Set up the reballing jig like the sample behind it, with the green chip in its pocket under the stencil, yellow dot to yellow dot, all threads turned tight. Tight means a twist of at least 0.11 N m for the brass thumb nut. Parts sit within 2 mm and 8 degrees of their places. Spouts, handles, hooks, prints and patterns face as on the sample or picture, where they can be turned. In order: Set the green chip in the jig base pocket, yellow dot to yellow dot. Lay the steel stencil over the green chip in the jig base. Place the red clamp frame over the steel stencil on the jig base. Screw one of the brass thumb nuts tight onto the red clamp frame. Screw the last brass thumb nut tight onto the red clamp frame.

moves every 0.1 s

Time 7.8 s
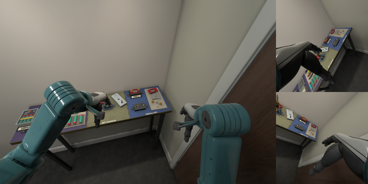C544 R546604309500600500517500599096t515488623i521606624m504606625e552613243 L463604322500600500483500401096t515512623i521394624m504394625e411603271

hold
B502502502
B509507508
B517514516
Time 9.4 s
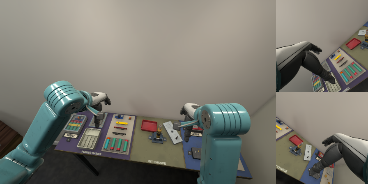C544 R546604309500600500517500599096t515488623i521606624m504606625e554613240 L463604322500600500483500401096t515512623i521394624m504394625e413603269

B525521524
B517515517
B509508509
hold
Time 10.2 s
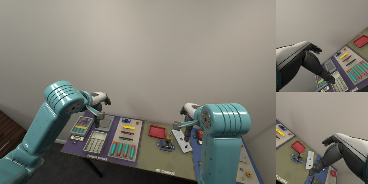C544 R546604309500600500517500599096t515488623i521606624m504606625e552613243 L463604322500600500483500401096t515512623i521394624m504394625e411603271

hold
hold
hold
Ri499500500m500493500
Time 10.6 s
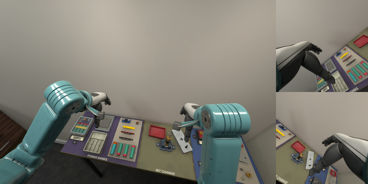C544 R546604309500600500517500599096t515488623i521606624m504606625e552613243 L463604322500600500483500401096t515512623i521394624m504394625e411603271

Ri497500500m500467494
Ri495500500m501445473
Ri495500500m502451457
Rm502474462
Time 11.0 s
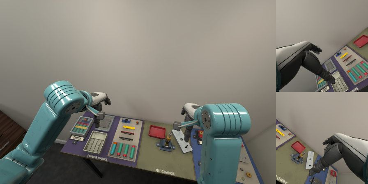C544 R546604309500600500517500599073t515488623i516605624m505547590e552613243 L463604322500600500483500401096t515512623i521394624m504394625e411603271

Rm501492479
hold
Rm500500494
Rm500500496
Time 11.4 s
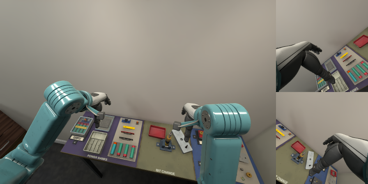C544 R546604309500600500517500599072t515488623i515605624m506544575e552613243 L463604322500600500483500401096t515512623i521394624m504394625e411603271

R502500499t500505502i500490502
R505501498t500510502i500484501e508501498
R514504495t500511501i500485496e520503495
R526507490500499500500t500511499i500488490e535505489
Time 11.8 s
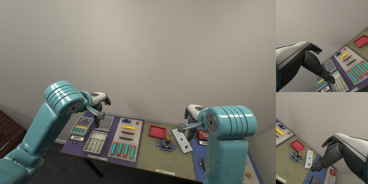C544 R550605308500600500517500599052t515499625i515587622m506543574e556613242 L463604322500600500483500401096t515512623i521394624m504394625e411603271

R536509485t500509495i501489483e548505482
R543510482500499500500t500510489i501489487e557501474
R546510481500499500500t500512484i501490493e555498467
R547510481500499500500t500511487i501490499e540497463
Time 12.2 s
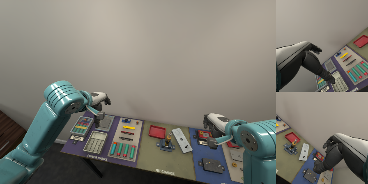C544 R568609300500600500515500599029t516514611i517573608m506543574e578614232 L463603322500600500483500401096t515512623i521394624m504394625e411603271

R547511481500499500500t501511492i501495500
R547511481500498500500t501510497i501495500
R547511481t500504499
R547511481t500501500i500498500
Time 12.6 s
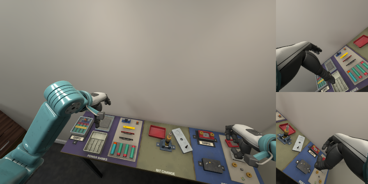C544 R588614292500600500513500599017t516523606i518567608m506543574e588612215 L463604322500600500483500401096t515512623i521394624m504394625e411603271

R547511481500499500500t501500500
R547511482t501503500
R547512481499499499500t500501500i500499500e507493477
R547512481499499499500t500503499i501496499m500500499
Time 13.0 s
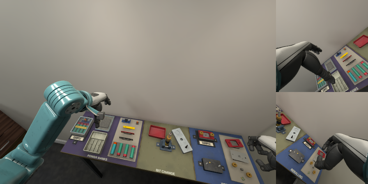C544 R608619284500600500511500599015t517525606i517566608m506543574e592609203 L463603322500600500483500401096t515512623i521394624m504394625e411603271

R547511481t500501500i500499500m501500500
R547511481500499500500t500502500i499501500m500500501
R545511482i499502500m500500501
R541510484500499499500i500501500
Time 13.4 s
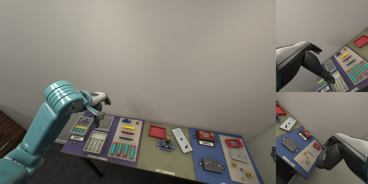C544 R628623277499600500510500600013t517527606i517566608m506543575e596605197 L463603322500600500483500401096t515512623i521394624m504394625e411603271

R533508487500499499500
R521505491
R510502495
hold
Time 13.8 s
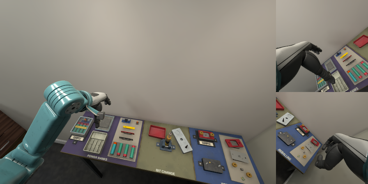C544 R636625273500600500509500600013t517527606i517566608m506543575e599603195 L463603322500600500483500401096t515512623i521394624m504394625e411603271

R501500500
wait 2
R500502500 L500502500
R499508500e503503496 L500508500e501508500
R499516500e506508492 L500516500e502518501
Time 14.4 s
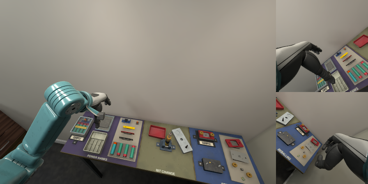C544 R636626273500600500509500600013t517527606i517566608m506543575e599602194 L463604322500600500483500401096t515512623i521394624m504394625e411603270

R500523500e507513492 L500523500e503525500
R500527501e505514493 L500527501e502526498
R500527500e504515494 L500527500e501525498
R500524500e504515495 L500525500e501524499
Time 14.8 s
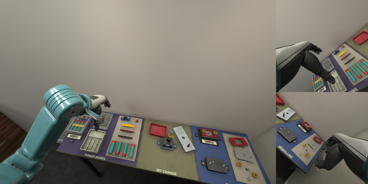C544 R635627271500600500509500600013t517527606i517566608m506543575e601599189 L462605320500600500483500401096t515512623i521394624m504394625e411605267

R500520500500500500500e504515496 L500521500e502523502
R500520500e504514496 L501520501e504524503
R500518500e505513496 L501518501e506524505
R500511500e506509495 L500512501499500500500e506519507
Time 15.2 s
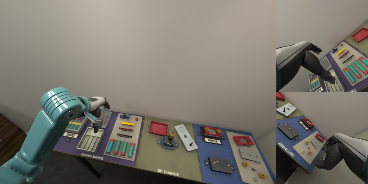C544 R635626269500600500509500600013t517527606i517566608m506543575e602596184 L462605318500600500483500401096t515512623i521394624m504394625e412606266

Re504502496
hold
hold
hold
